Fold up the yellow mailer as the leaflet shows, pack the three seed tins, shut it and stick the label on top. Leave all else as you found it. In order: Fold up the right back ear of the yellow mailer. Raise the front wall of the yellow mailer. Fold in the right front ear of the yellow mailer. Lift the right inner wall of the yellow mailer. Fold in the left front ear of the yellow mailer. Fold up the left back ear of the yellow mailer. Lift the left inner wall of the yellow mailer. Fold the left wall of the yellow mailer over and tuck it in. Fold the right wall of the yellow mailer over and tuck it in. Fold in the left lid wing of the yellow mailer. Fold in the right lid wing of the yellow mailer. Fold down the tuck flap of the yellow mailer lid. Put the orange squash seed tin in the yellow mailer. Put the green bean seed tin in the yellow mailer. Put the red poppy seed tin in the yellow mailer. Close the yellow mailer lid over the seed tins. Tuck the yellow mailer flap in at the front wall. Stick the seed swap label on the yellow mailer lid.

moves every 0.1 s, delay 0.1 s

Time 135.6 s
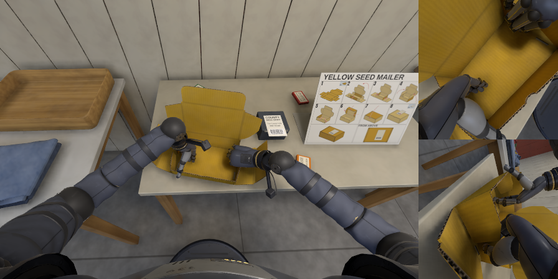C555 R528663345499580560400497502000t514544621i519556626m503553625r488552621l472550609e604616259 L478661333482588455467452419096t515511623i521394624m504397626r487393621l472397603e418615283 E500555

R501504503500508499500m503487493 Lm500484497
R501504504501509499500 Lt500498500
R502504506 Lm499483497
R504504507 Lm499483497
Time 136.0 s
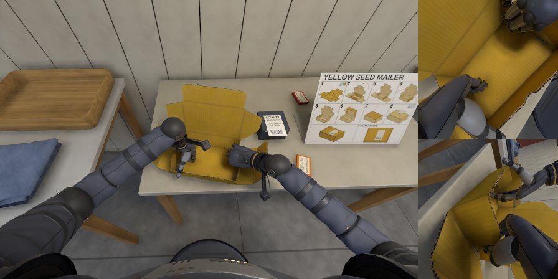C554 R527663345506579562401497513000t514544621i519555626m504554625r488553621l471552610e600620256 L478661333482588455467452419096t515509623i521394624m504396626r487393621l472397603e418615283 E500555

R505505508499499500500m501488493r501495498
R506506510499497500500 Lm499483497
R505506510500497499500 Lt500501500m499483496
R504506510500498499500m498489495l502497499 Lt500503500
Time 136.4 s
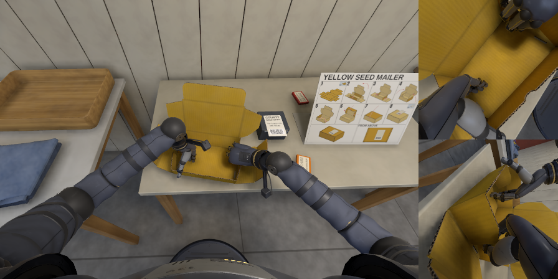C554 R528662347504579562401497510000t515544621i520556626m507554625r488553622l471552610e601618258 L478661333483588455467452419096t515509623i521394624m504394625r487393621l472397603e418615284 E500555

R503506510499498500500 Lt500503500
R503506511499498500500 Lm499484497
Rt503533479m500487493r500494497l502497499 Lt500501500
R503506506500500499500
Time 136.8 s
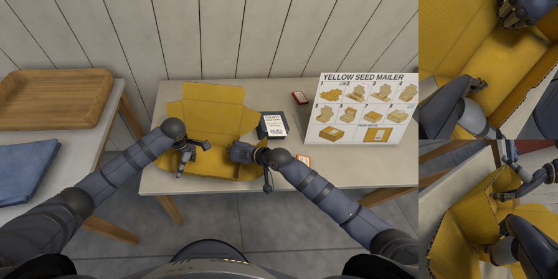C554 R528662350501579562400497506000t515545621i520556626m504554626r488553622l472552610e603617261 L478661333483588456467452419096t515512623i521394624m504392625r487393621l472397603e418615284 E500555

Lm498486498
Rm503486492l503497499
Lm498487498
R505506504497501500500m500487493
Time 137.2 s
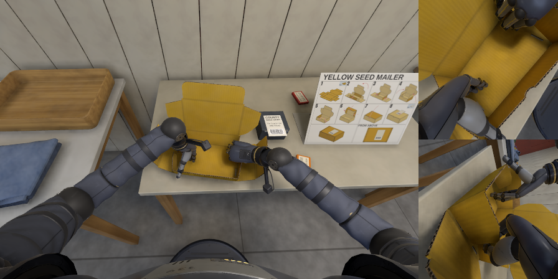C554 R528662350501578562400497505000t515545621i520556626m507554625r487552621l472551610e603616262 L478660333483588456467453419096t515512623i521394624m504392625r487393621l472397603e418615284 E500555

R506507502494501500500m496491496l501498499 Lm498487498
R507507501493502499500m498489494 Lm498488498
R508507500492503499500m502486492l502497498
R507510500493502500500
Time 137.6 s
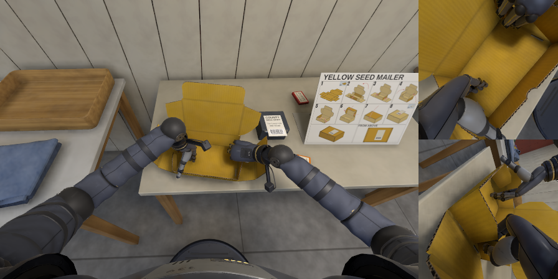C554 R529662349502582557400497507000t514544621i519556626m504554626r487553621l472552610e603615263 L478660333483588456467453419096t515512623i521394624m504392625r487393621l472397603e418615283 E500555

R505514500m499488494
R505515500i500477488m497490495l502497499 L498510502496500502500m498488498
L499509507496502502500m498489498
R505511502m500487494l501497499 L500509509
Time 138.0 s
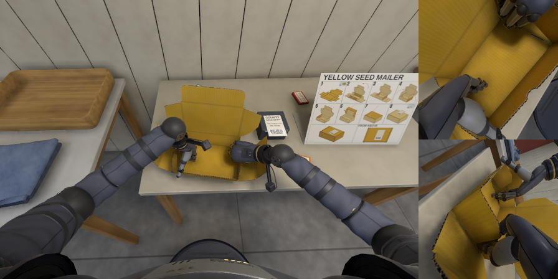C554 R530663349501584555400497507000t514544621i519555626m505554625r487553621l473553610e604615264 L478661334482588456466452419096t515513623i521394624m504394626r487393621l472397603e418615284 E500555

L500509509
L499508508t499498501
L498508508t500497501m497482496
L498509506t500496502m497481496
